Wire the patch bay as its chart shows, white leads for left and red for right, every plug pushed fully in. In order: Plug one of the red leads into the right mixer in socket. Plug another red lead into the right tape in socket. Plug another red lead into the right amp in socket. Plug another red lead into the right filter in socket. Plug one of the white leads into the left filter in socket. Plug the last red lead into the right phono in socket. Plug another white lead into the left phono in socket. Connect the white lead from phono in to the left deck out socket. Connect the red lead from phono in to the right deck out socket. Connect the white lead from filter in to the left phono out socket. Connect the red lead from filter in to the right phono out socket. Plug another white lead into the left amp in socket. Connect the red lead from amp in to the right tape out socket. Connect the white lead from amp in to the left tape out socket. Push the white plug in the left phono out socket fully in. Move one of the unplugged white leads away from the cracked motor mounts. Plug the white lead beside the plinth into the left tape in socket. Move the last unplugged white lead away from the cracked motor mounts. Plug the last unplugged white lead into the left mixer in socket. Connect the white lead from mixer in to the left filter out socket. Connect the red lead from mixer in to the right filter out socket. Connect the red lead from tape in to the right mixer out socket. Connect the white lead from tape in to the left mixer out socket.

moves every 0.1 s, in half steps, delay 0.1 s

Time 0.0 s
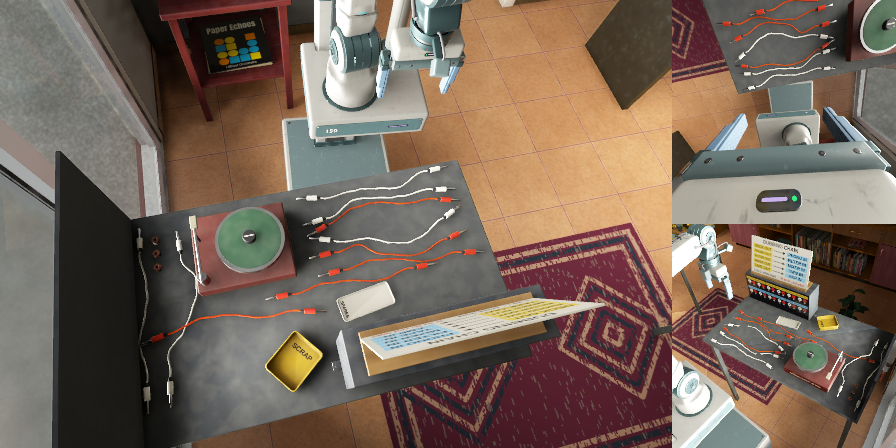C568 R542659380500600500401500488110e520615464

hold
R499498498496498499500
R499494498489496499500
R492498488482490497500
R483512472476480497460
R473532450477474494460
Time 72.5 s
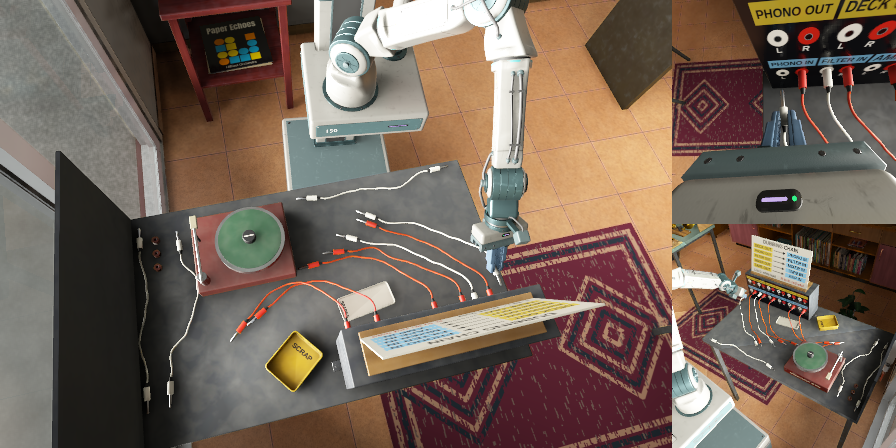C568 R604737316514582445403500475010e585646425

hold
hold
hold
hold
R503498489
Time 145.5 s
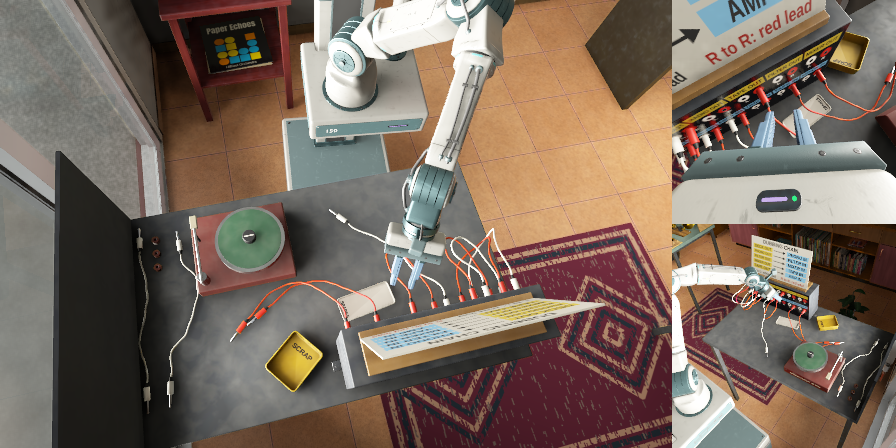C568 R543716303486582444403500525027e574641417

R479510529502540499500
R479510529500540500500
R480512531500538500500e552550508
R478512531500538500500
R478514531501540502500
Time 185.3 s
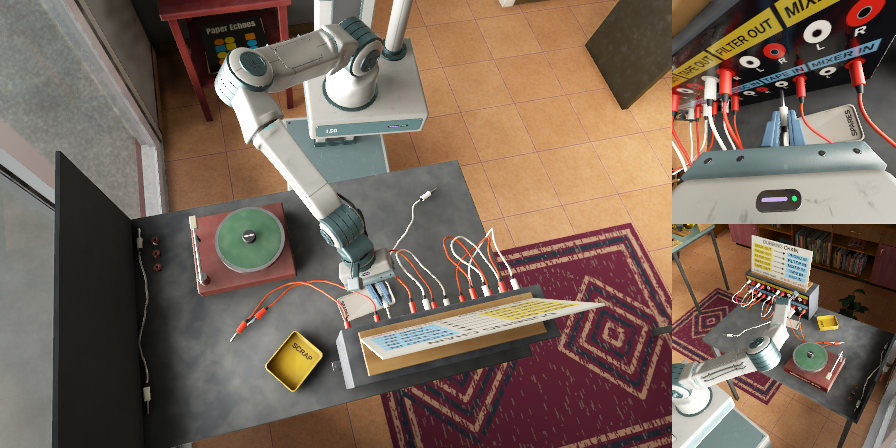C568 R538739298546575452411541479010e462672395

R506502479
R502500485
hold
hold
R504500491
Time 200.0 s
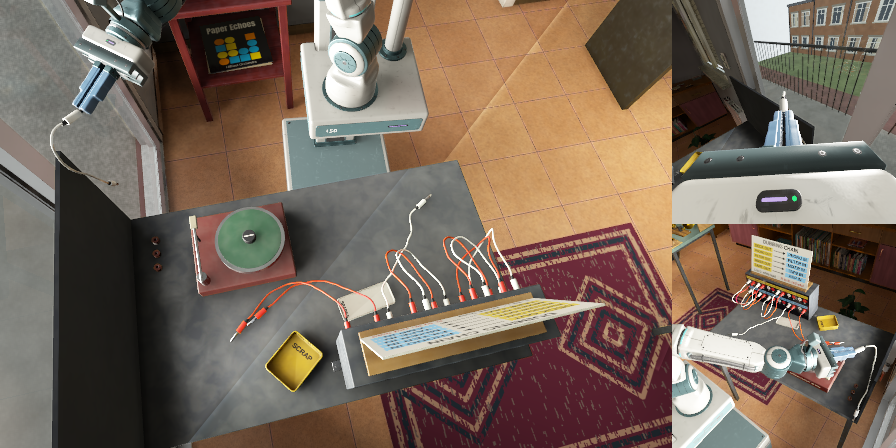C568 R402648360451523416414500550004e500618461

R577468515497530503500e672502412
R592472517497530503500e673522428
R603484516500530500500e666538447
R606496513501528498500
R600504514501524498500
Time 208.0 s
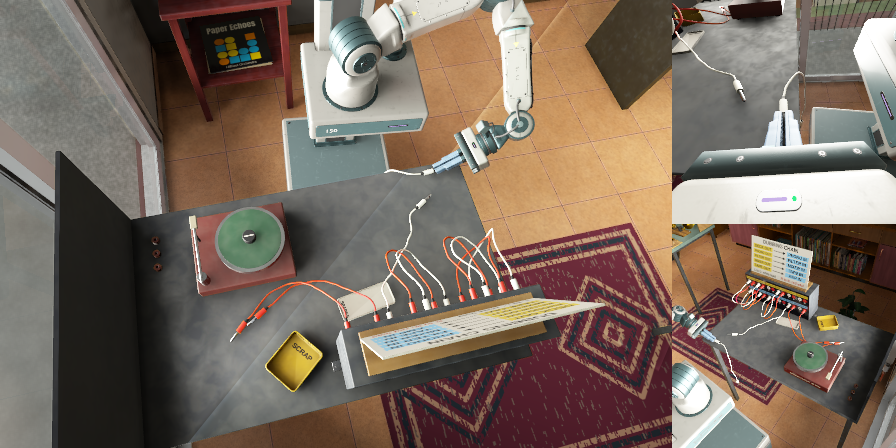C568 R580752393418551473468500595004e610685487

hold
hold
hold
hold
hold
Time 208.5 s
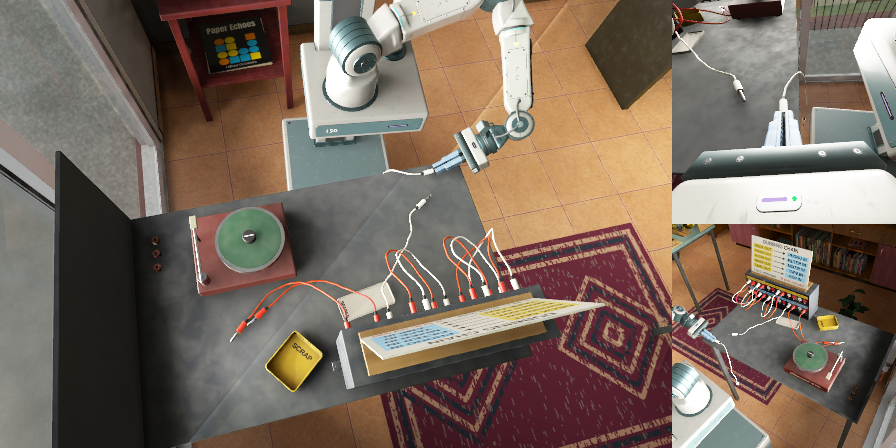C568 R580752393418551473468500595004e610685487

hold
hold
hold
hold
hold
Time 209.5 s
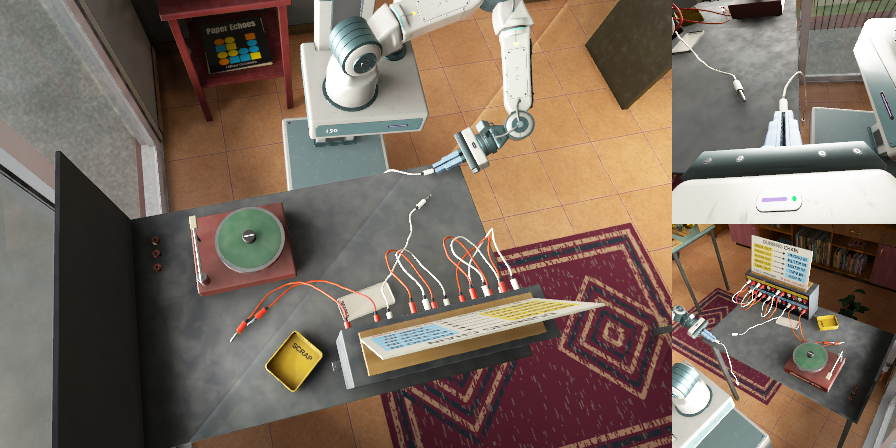C568 R580752393418551473468500595004e610685487

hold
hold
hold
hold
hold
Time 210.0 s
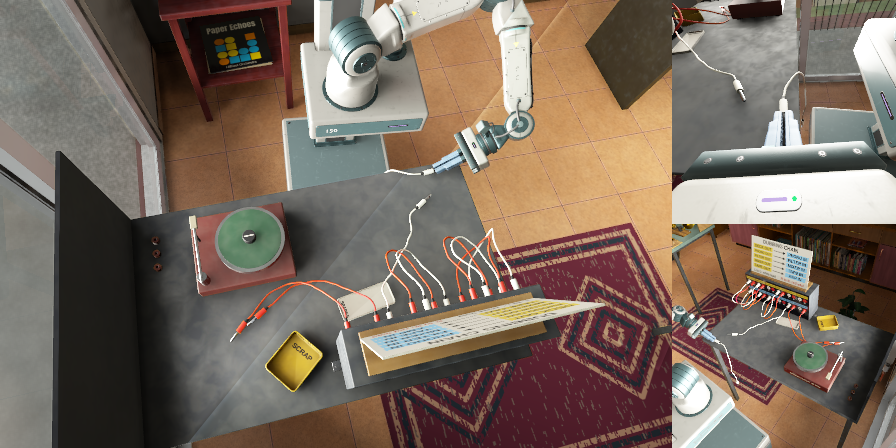C568 R580752393418551473468500595004e610685487

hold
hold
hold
Re494462481
Re489434462
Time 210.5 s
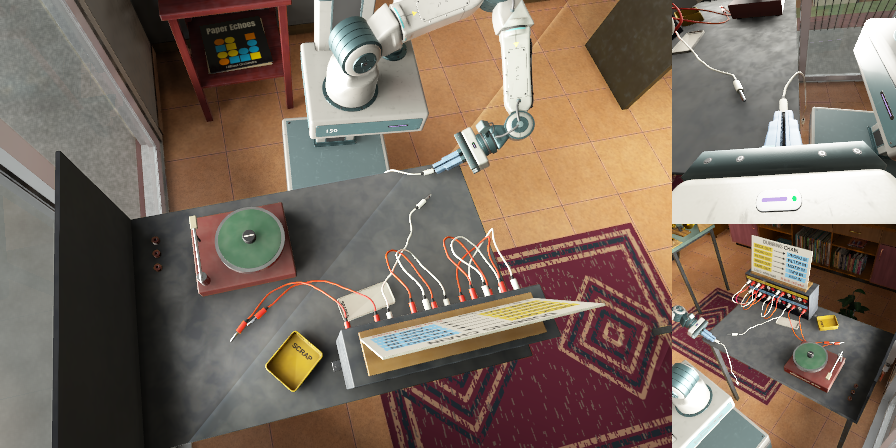C568 R580752393418551473468500595004e610685487

Re485424450
Re482426447
R502502501e479430444
Re477434444
Re476440440
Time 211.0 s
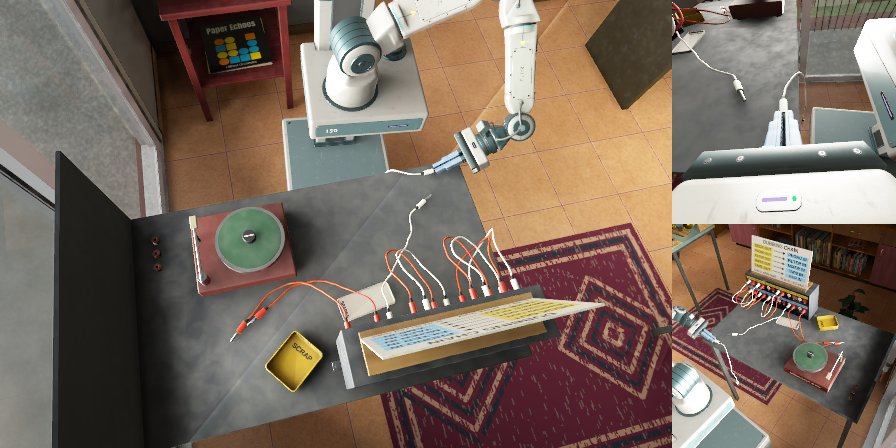C568 R580752393418551472468500595004e607669475

Re476446438
R500500500e481460456
R497494503e486474479
R493484504
R489474505
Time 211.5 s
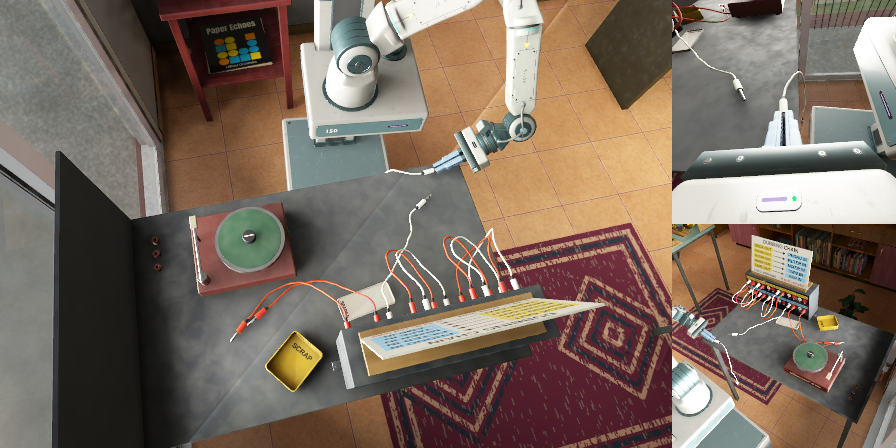C568 R580752393419552473468500595004e601657464

R488462508501502502500
R487452512
R485440513499500502500e466458512
R483430513499502504500e458452512
R484418515499502504500e450450515
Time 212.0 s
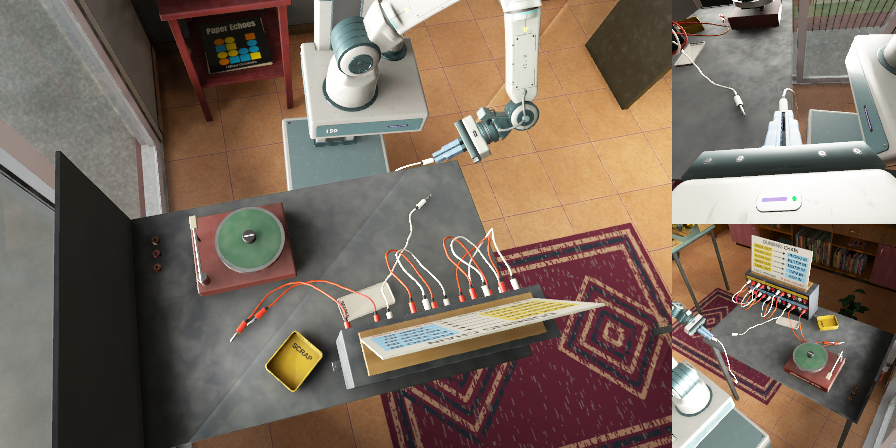C568 R577741396419552474469500595004e595649467

R482408518499502504500e442446515
R480398518497502505500e435442513
R480394518498504507500e432446510
R484390517498504507500e428450504
R485388513498504507500e427454501
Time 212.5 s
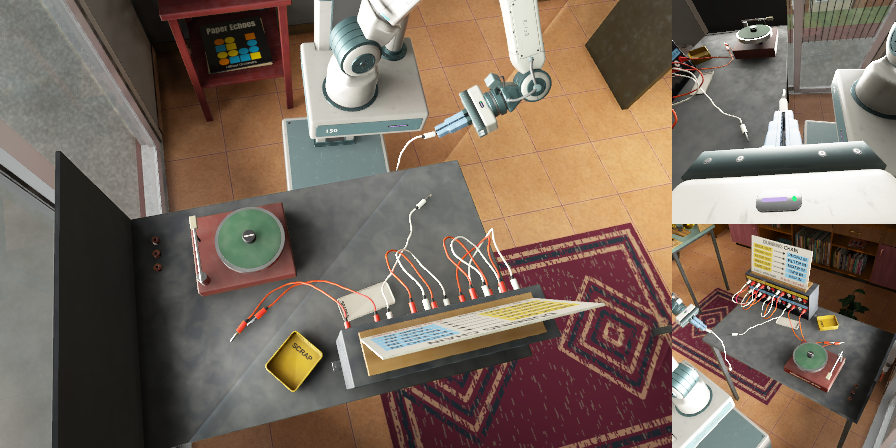C568 R572716400416549475471500596004e579634471

R483388507498504507500e429458494
R484390501e433464491
R483392492500500506500e441472492
R481392487498500507500e445476489
R477398478498498507500e444478481
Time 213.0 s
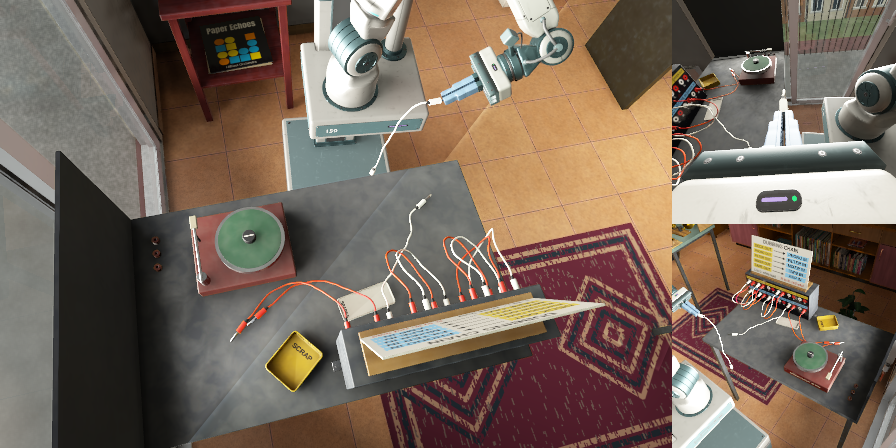C568 R567684401414545476473499596004e556622468

R470406469e445478475
R463418461499498504500e453484481
R457428452497496505500e467490495
R449440446497494505500e477494507
R441450442497494505500e485498513
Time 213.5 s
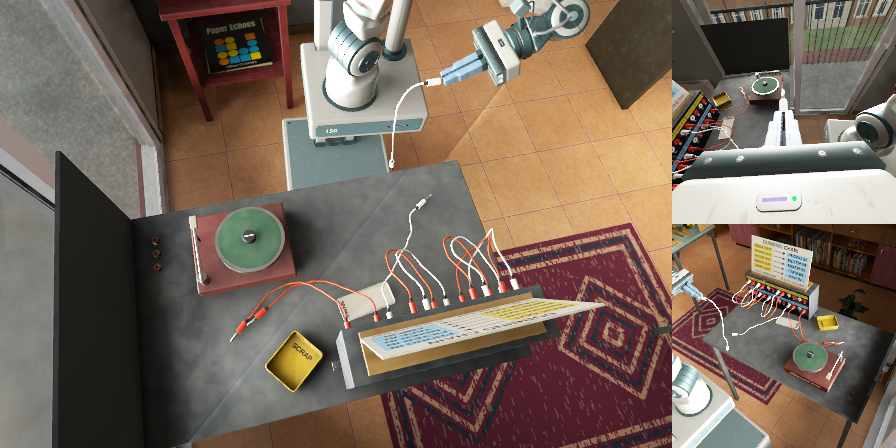C568 R559664393413542474471499596004e546618464

R433462436499494504500e498502521
R427470436499492504500e496500516
R421480436497492503500e485496505
R414492434497492503500e480496495
R416504435499492502500e485496490
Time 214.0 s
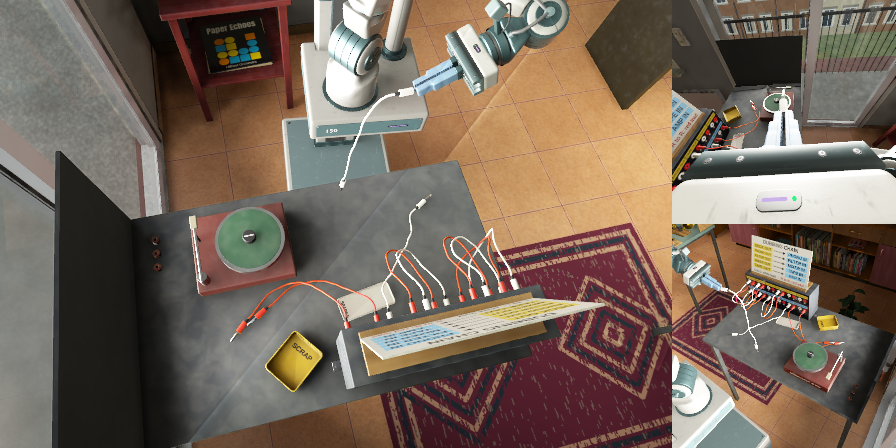C568 R538654375414539468466500594004e541617466

R423516443e481496485
R433528451500494500500e477494480
R444538458499494498500e479496477
R462546471499496498500
R478554481501496498500
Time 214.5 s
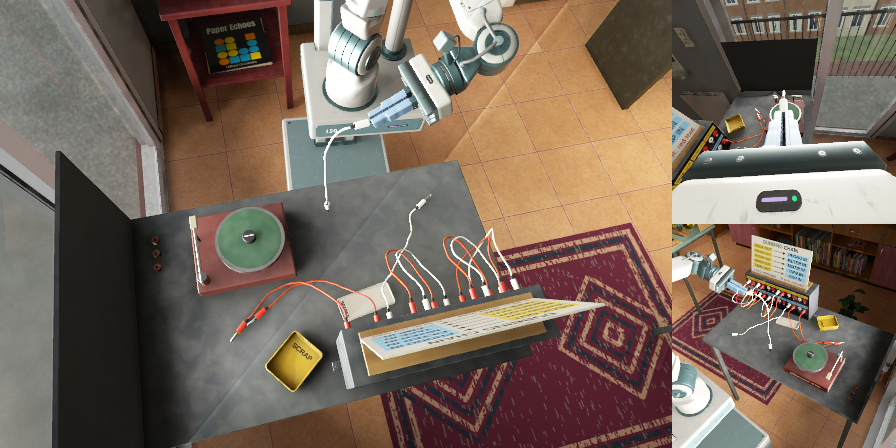C568 R521659362415538464461500592004e537616462

R495562491
R508568500501498496500
R526578509503498495500
R542584521502500493500
R554588528502500493500
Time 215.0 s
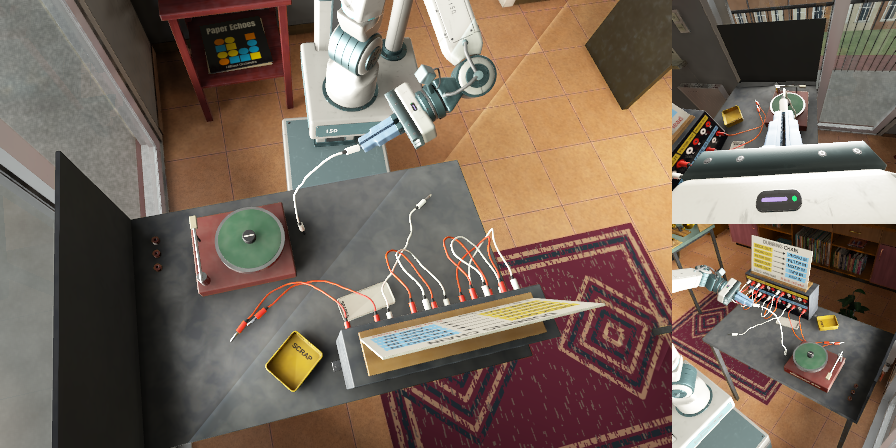C568 R521677361417541463459500591004e528616451

R561586530503500495500
R565584531503500495500
R570582532e510536393
R570582534503502495500e542532417
R572582533e565528439
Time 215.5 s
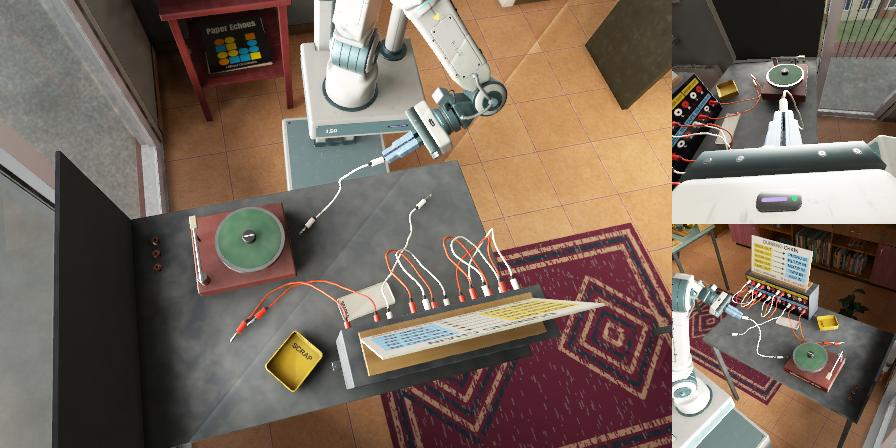C568 R537699368419545463459500591004e521622423

R571582535503500495500e578528454
R573582535503500495500e585530463
R572582533503500495500e585536465
R572582533503500495500e588538472
R568580532503500495500e587538483
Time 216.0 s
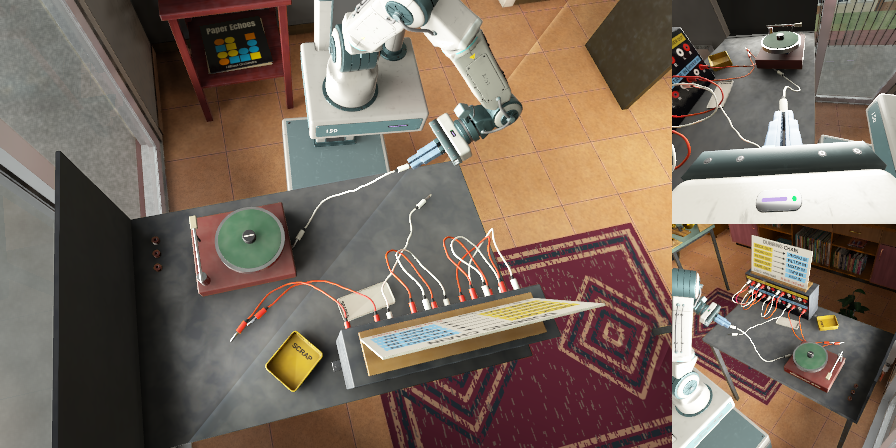C568 R558724378420549465459500591004e547633408

R565574531503500495500e579540485
R558568529503500495500e572538491
R551562525503500495500e566536499
R544554522e558530506
R537546518501498496500e547528505
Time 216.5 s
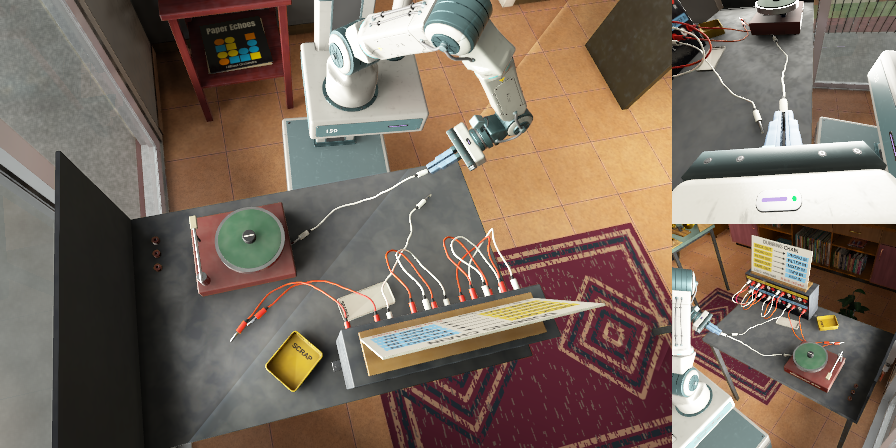C568 R573741385422552466460500591004e563642406

R529536514
R522528510501500498500e528518502
R517520508e524510510
R510512505e519504513
R505506503e509500510
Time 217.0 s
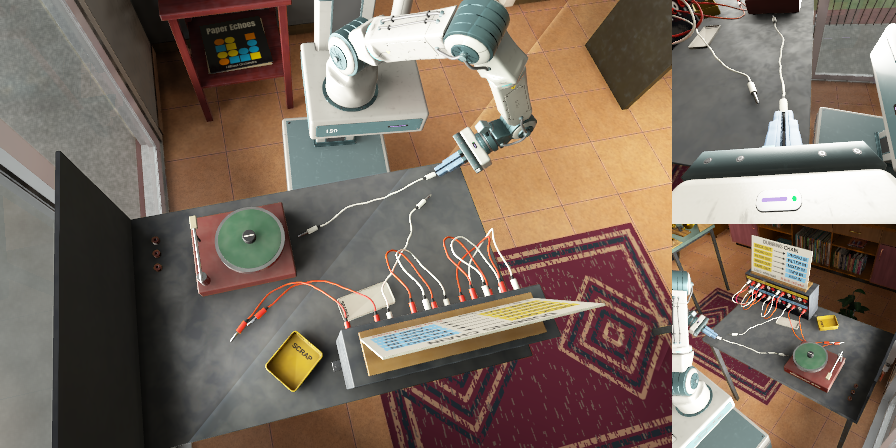C568 R580750388423554466459500591004e573647408

R500502500
hold
hold
R500508500
R500514500500500500514e510504505
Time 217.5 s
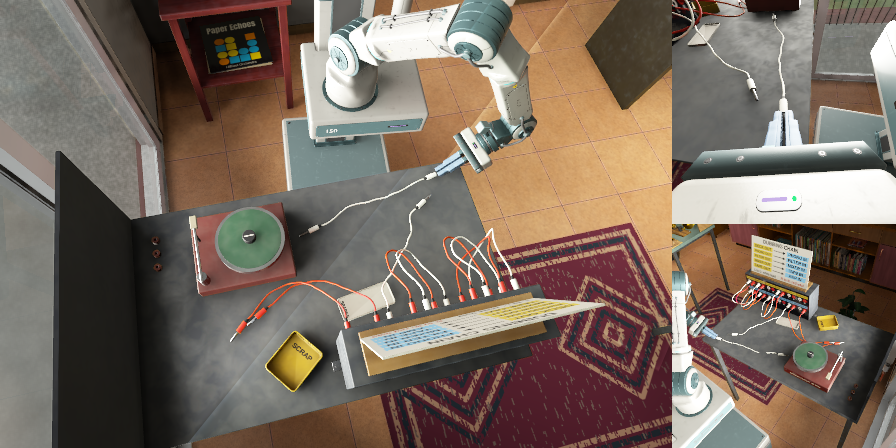C568 R581751389423554466459500591004e575648409

R500510500e510502507
hold
hold
hold
hold
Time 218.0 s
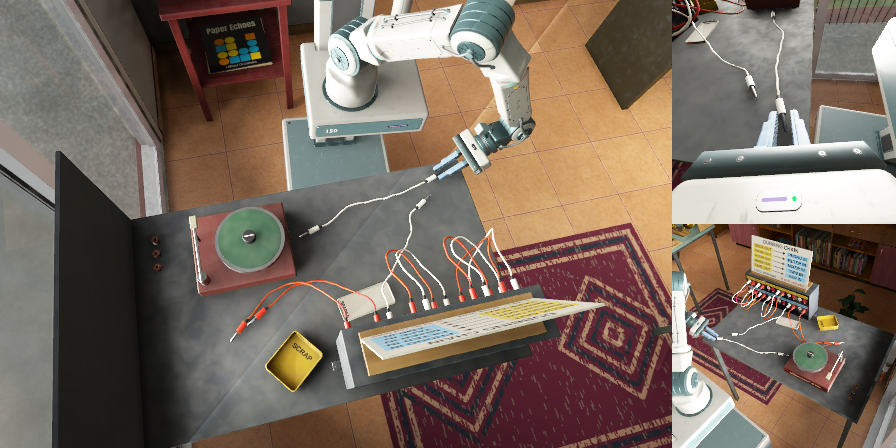C568 R581753389423554466459500591018e576648410

R500480500501500498500
R498458499503500495500
R480448489504498491500
R458452479506498486505
R432468466508498483500
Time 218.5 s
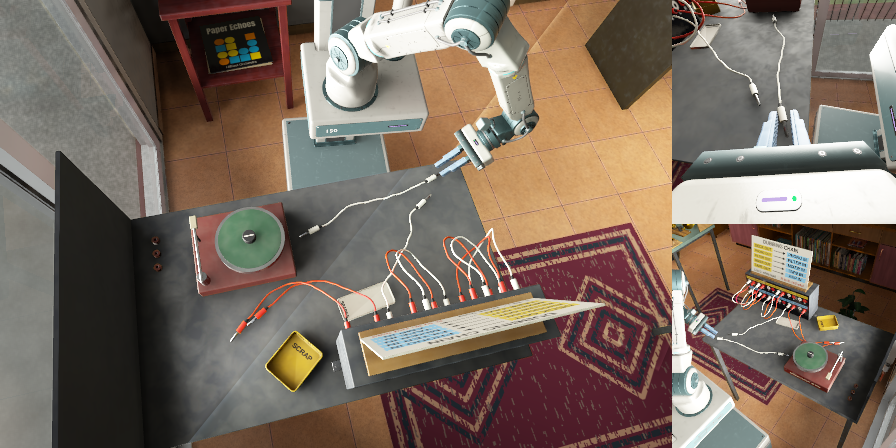C568 R579746388426558466459500591018e570642412

R414484456509498481500
R407492452509496481500
R407492454509496481500
R410494456509498483500
R409496454508498483500
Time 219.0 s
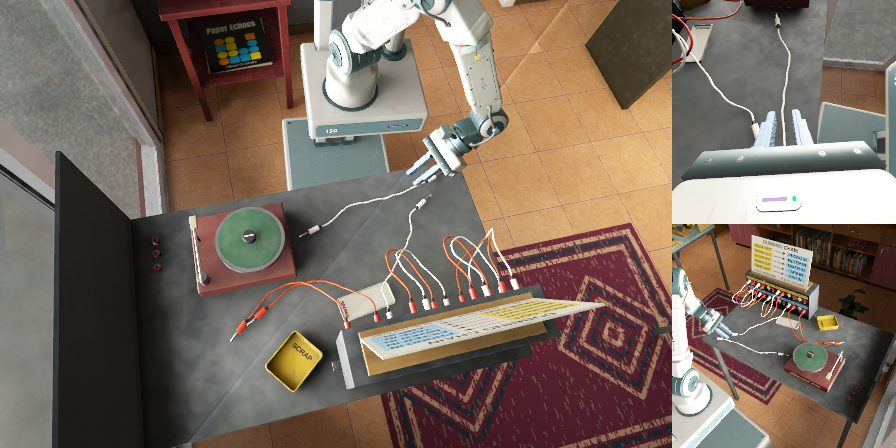C568 R558741377438572469456500590023e548628419

R411496453506498486500e437478519
R412498457505498488500
R414500456504498491500
R417502458503498495500
R417504460503498497500
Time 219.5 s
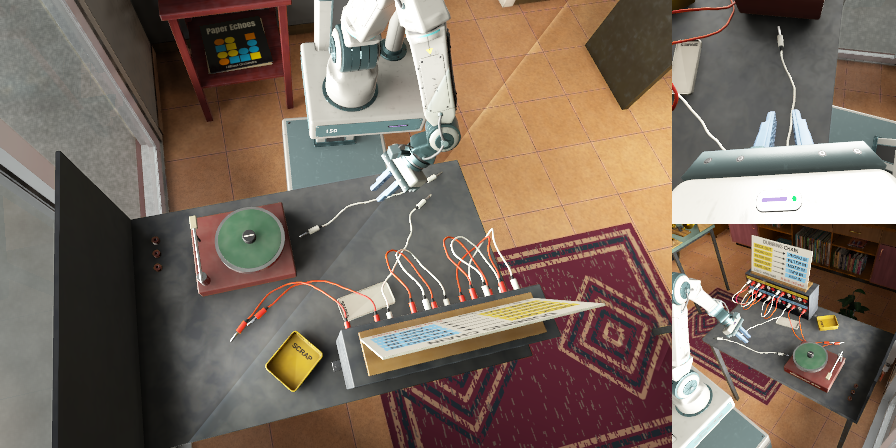C568 R531740364448581473454500589023e531622423

R419506459501500498500
R419506459
R421508459
R421508459
R422506460
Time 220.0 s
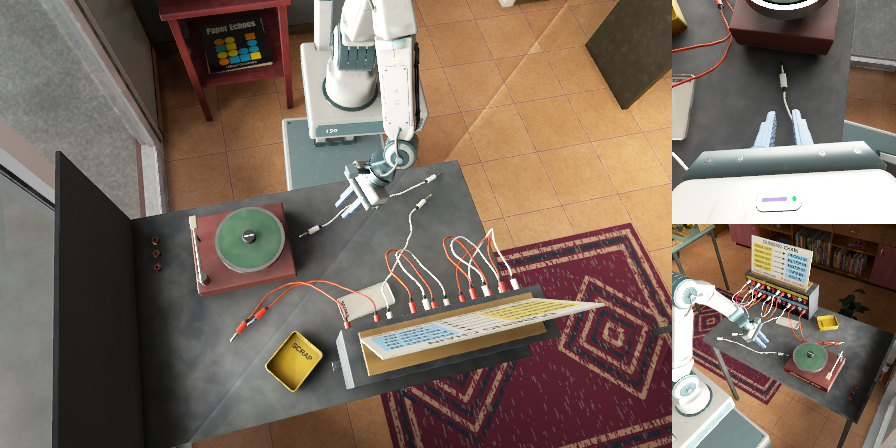C568 R512742355449582474454500589023e525623420

R434506467
R451504475
R473500487
R491500496
hold
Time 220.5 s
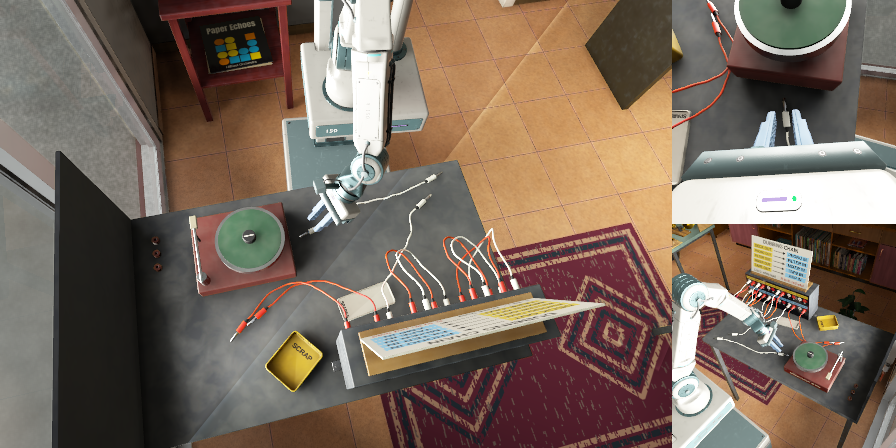C568 R496743347449582474454500589023e521625416

hold
hold
R502514501500496500500
R503530503500494500500e497510482
R503540503500494500500e497514474
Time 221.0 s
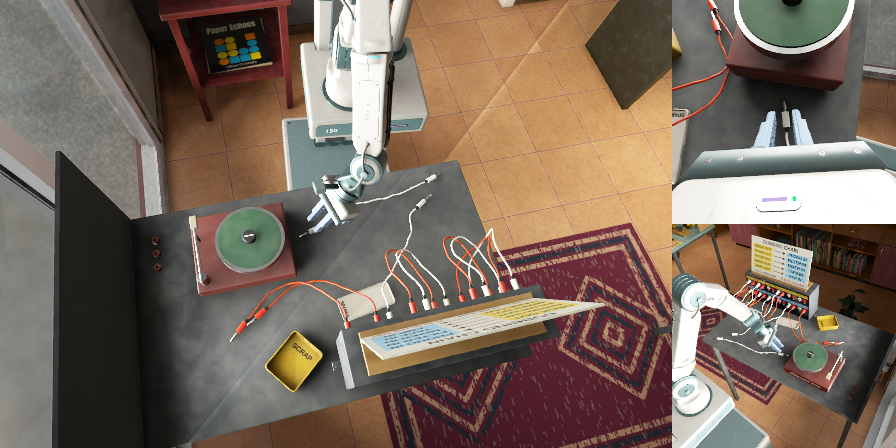C568 R497745347450582473453500588023e521625415

R502540501498496501500e500516471
R502532501
R501524502500498500500
R500514500
R500510500
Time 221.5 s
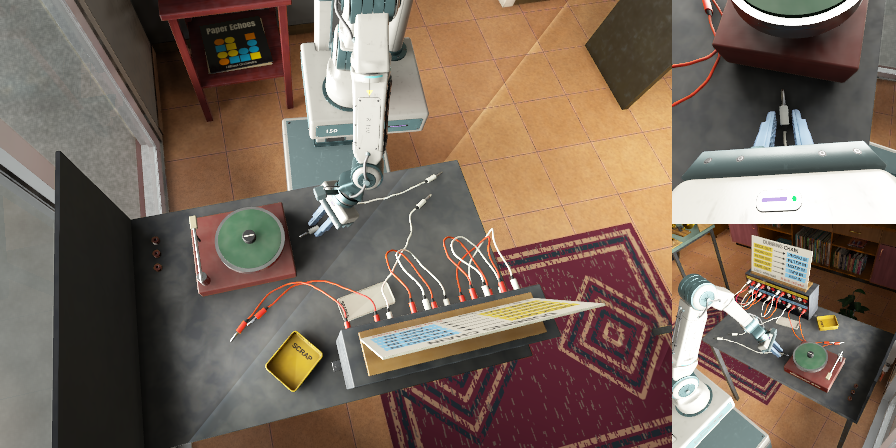C568 R497754348450582471450500587023e521629409

hold
hold
R500504500500500500477
hold
R500504494499500498500
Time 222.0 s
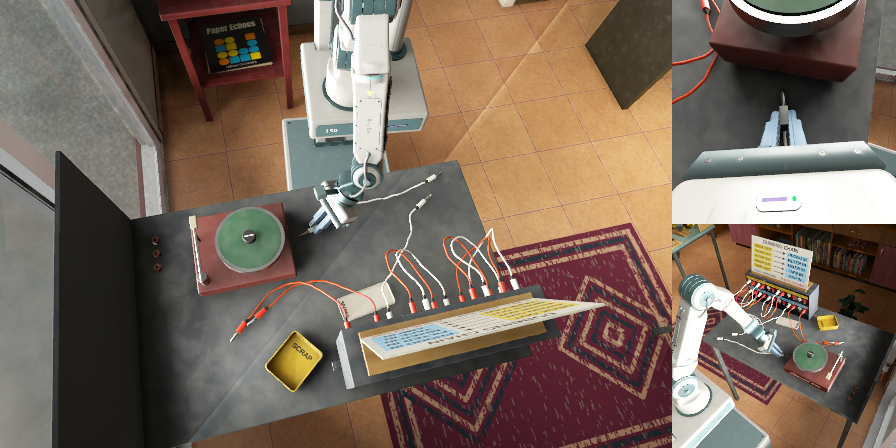C568 R497754348450582471450500587011e521630408

hold
hold
hold
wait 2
R501484496499494498500
R500464492499488498500
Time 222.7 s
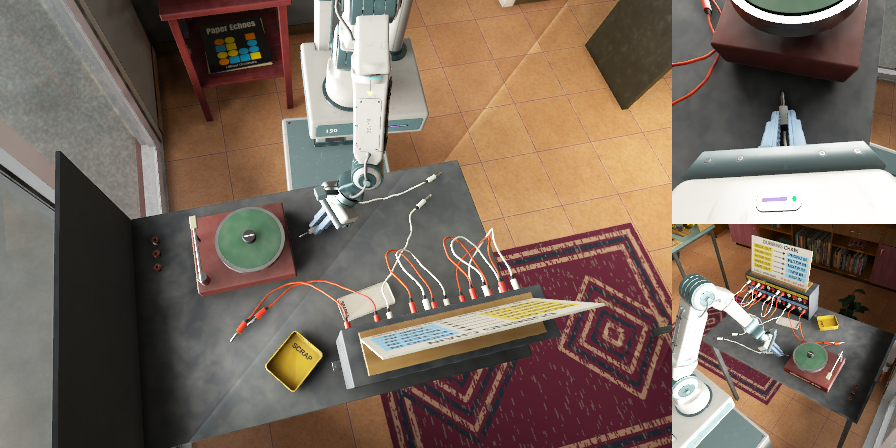C568 R497754348450582471450500586010e521630408

R499458484500478500500
R504468472500470500500
R509476460500464500500
R514478456500462500500
R522478454500462500500
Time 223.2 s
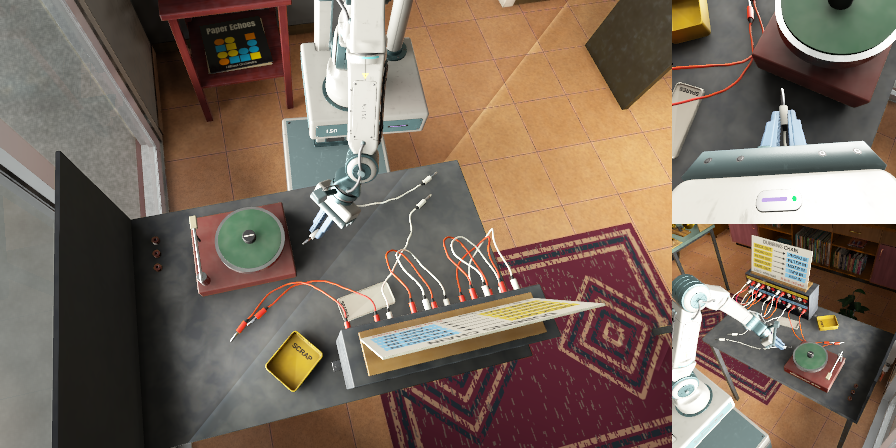C568 R498745341459582460430500571010e519626415

R526478453498464501500
R530478452498464501500
R532478451500464500500
R532478451500464500500
R532480451500462500500
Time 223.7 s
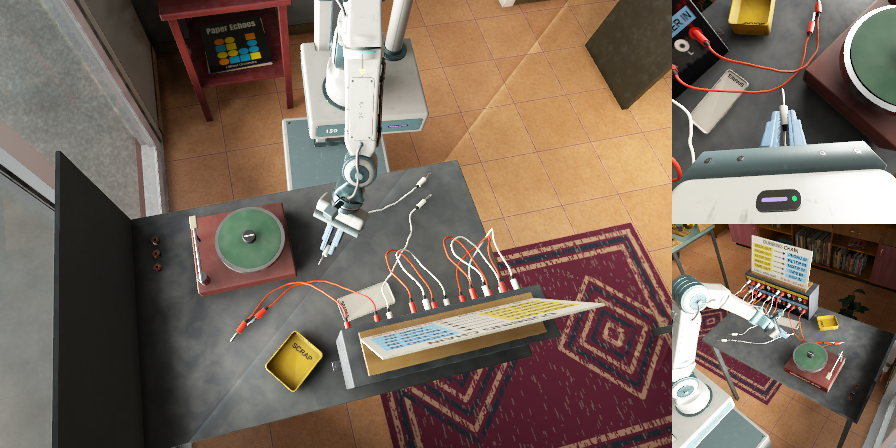C568 R506739328475582449410500544011e518625416

R533484451500462500500
R531486449499462498500
R530490447499462498500
R528492446500464500500
R527498444498464501500
